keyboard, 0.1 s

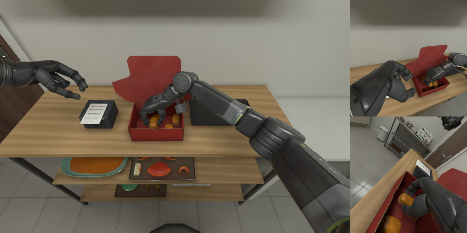R -87 490 418, -10 99 0, -99 -10 -2, 27, tips 15 26 124, 24 68 125, 6 67 125, -10 42 58, -22 42 52. L -273 282 358, 64 77 0, 0 0 -100, 26, tips 15 -26 124, 23 -67 125, 6 -67 125, -10 -40 66, -21 -39 59. Base. Head 0 46. Camera 555, 0 74 68, 100 0 0

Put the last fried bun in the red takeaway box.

R> f9 x15
